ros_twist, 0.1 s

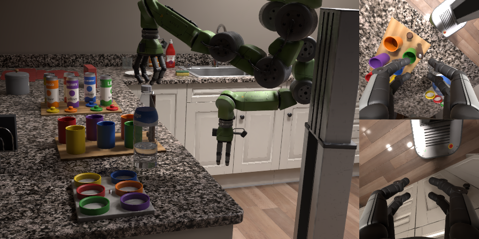R 246 -200 809, 0 0 -100, 12 99 0, 40, tips 18 -28 147, 18 28 146, -18 28 146, -18 -28 146. L 544 -4 1176, 0 0 -100, -81 59 0, 37, tips 18 26 147, 18 -26 147, -18 -26 147, -18 26 147. Base. Camera 388 1614 1471, 3 -96 -26, -100 -3 3

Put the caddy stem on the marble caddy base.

right_twist: {linear: {x: 0.000, y: 0.000, z: 0.000}, angular: {x: 0.00, y: 0.00, z: 0.00}}
right_gripper: {position: 0.040}
right_thumb: {thumb_x: 0.000, thumb_y: 0.000, thumb_z: 0.000}
right_index: {index_x: 0.000, index_y: 0.000, index_z: 0.000}
right_middle: {middle_x: 0.000, middle_y: 0.000, middle_z: 0.000}
right_ring: {ring_x: 0.000, ring_y: 0.000, ring_z: 0.000}
left_twist: {linear: {x: -0.002, y: 0.005, z: -0.058}, angular: {x: 0.00, y: 0.00, z: 0.00}}
left_gripper: {position: 0.037}
left_thumb: {thumb_x: 0.000, thumb_y: 0.000, thumb_z: 0.000}
left_index: {index_x: 0.000, index_y: 0.000, index_z: 0.000}
left_middle: {middle_x: 0.000, middle_y: 0.000, middle_z: 0.000}
left_ring: {ring_x: 0.000, ring_y: 0.000, ring_z: 0.000}
cmd_vel: {linear: {x: 0.000, y: 0.000}, angular: {z: 0.00}}
